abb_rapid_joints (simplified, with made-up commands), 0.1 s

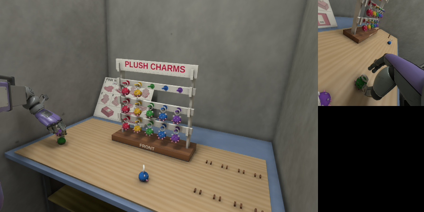R joints -47 77 152 -37 -92 135, 551 351 78, 23 3 -97, 17 -98 1, 47, tips 15 17 122, 24 78 123, 6 79 123, -9 31 78, -18 32 70. Torso joints 695. Base. Camera 16 -500 515, 84 46 -30, 49 -87 4
MoveAbsJ [-46.9,76.8,152.0,-36.7,-91.8,135.3], v10, fine, tool0;
g_MoveTo 46.9;
Set_thumb [14.7,16.6,122.0];
Set_index [23.7,78.0,123.2];
Set_middle [6.0,79.1,123.0];
Set_ring [-9.0,31.2,78.3];
Set_little [-18.5,32.2,69.9];
Set_torso [694.6];
Set_base [0.0,0.0,0.0];

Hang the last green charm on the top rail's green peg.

MoveAbsJ [-46.9,75.5,159.9,-36.3,-90.9,135.6], v400, fine, tool0;
g_MoveTo 47.3;
Set_thumb [14.8,16.9,122.1];
Set_index [23.6,78.2,123.2];
Set_ring [-9.0,31.1,77.9];
Set_little [-18.1,32.3,70.4];
Set_base [-0.1,-0.2,0.0];
